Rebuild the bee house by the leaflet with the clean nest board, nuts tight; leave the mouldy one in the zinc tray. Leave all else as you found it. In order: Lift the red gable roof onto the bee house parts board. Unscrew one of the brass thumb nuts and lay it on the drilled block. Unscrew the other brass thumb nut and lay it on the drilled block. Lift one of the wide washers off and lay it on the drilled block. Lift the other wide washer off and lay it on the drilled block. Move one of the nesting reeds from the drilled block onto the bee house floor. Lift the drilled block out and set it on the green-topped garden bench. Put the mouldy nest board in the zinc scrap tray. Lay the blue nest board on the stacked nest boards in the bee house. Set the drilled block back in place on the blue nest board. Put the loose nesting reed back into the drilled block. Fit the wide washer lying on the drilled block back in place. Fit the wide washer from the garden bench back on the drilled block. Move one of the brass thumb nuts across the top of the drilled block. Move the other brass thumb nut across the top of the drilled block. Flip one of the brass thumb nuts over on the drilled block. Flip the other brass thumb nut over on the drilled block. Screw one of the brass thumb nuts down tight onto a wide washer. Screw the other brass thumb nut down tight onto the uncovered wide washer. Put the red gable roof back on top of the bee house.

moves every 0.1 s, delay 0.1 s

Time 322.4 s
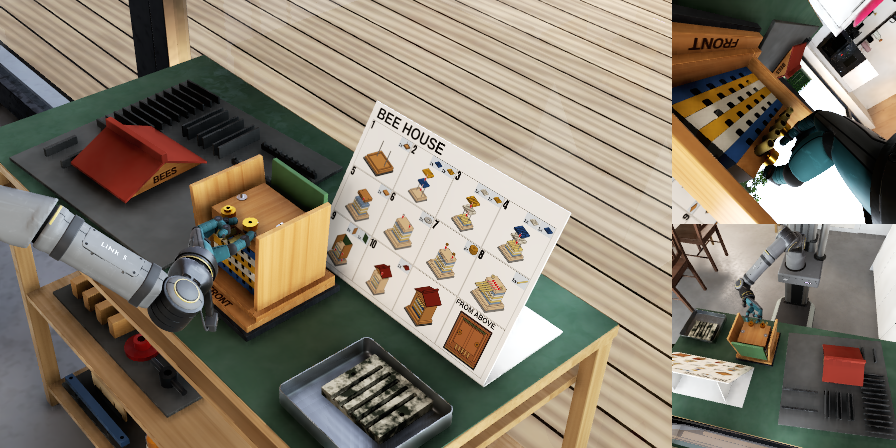C538 R468741560577504564436500577021t512516604i513563605m505536561e383697516

R467498518
R471499524
R481500519
hold
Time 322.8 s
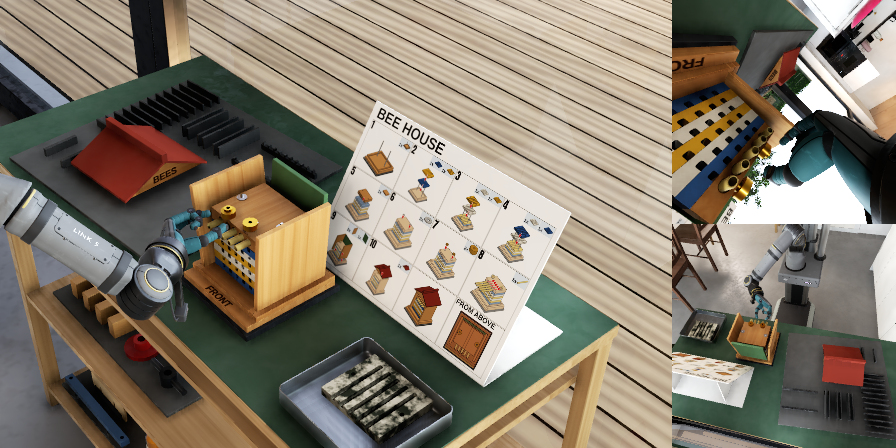C538 R457740566577506564436501577021t512516604i513563605m505536562e374691518

R498500503
hold
hold
R506501504500500501500
R512501508
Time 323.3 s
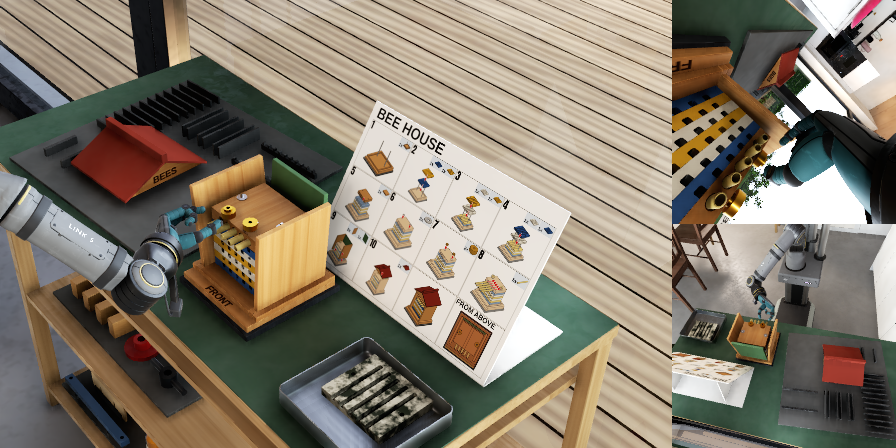C538 R455740567576506564436501577021t512516604i513563605m505536562e373690519

R515502511
R514502511
R512502509
R510501508
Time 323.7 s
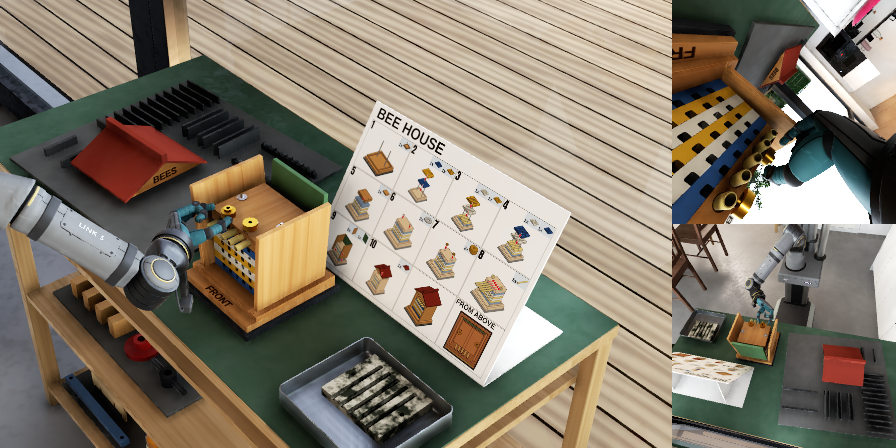C538 R460741571576507564436500576021t512516604i513563605m505536562e375693520

R506500505
hold
hold
Rt500502500i500498500
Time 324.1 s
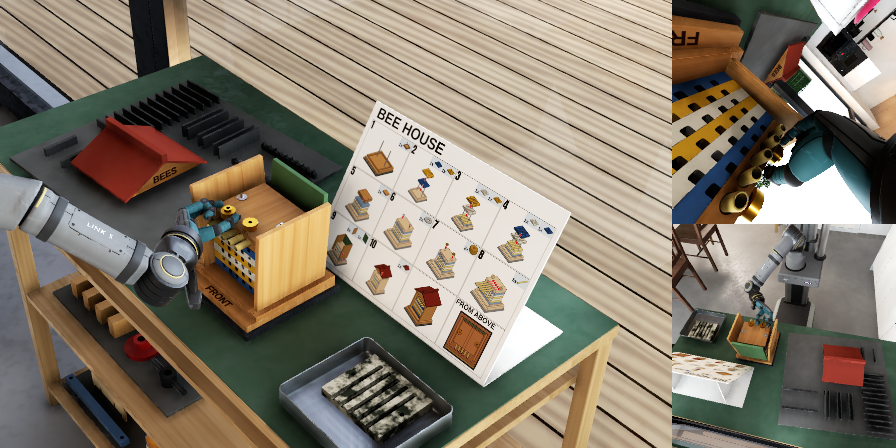C538 R462741573576507564436500577021t512516604i513563605m505536562e377695520

Rt500504500i500495500
hold
Rt500504500i500495500
Rt500503500i500495500
Rt500503500i500495500
